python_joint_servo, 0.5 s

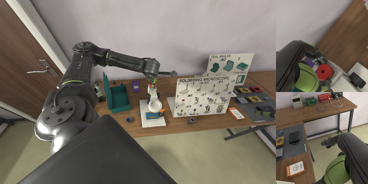R joints 41 24 -25 98 -5 -93 107, 633 -281 272, 66 17 -73, 25 -97 0, 96, tips 15 -11 123, 23 103 125, 7 105 125, -10 40 66, -21 39 59. L joints 91 61 -97 123 49 -85 95, 467 273 235, 1 -1 -100, -88 -48 0, 33, tips 15 -22 124, 24 -69 125, 6 -70 126, -10 -40 66, -21 -39 60. Torso joints 464. Base. Head 43 50. Camera 80 53 669, 48 44 -76, 68 -74 0
right.servo_j([0.722, 0.423, -0.444, 1.718, -0.091, -1.623, 1.860])
right.gripper.move(0.096)
right.move_thumb(0.015, -0.011, 0.123)
right.move_index(0.023, 0.103, 0.125)
right.move_middle(0.007, 0.105, 0.125)
right.move_ring(-0.010, 0.040, 0.066)
right.move_little(-0.021, 0.039, 0.059)
left.servo_j([1.586, 1.062, -1.701, 2.154, 0.857, -1.492, 1.656])
left.gripper.move(0.033)
left.move_thumb(0.015, -0.022, 0.124)
left.move_index(0.024, -0.069, 0.125)
left.move_middle(0.006, -0.070, 0.126)
left.move_ring(-0.010, -0.040, 0.066)
left.move_little(-0.021, -0.039, 0.060)
torso.move(0.464)
base.move(0.000, 0.000, 0.000)
head.move(0.743, 0.866)

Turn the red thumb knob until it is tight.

right.servo_j([0.717, 0.424, -0.444, 1.720, -0.092, -1.620, 1.863])
right.move_thumb(0.015, -0.011, 0.124)
right.move_index(0.023, 0.105, 0.125)
right.move_little(-0.021, 0.039, 0.058)
left.servo_j([1.585, 1.008, -1.705, 2.133, 0.871, -1.600, 1.804])
left.gripper.move(0.014)
left.move_thumb(0.018, -0.051, 0.115)
left.move_index(0.022, -0.055, 0.121)
left.move_middle(0.005, -0.055, 0.119)
left.move_ring(-0.010, -0.040, 0.063)
left.move_little(-0.021, -0.039, 0.057)
torso.move(0.466)
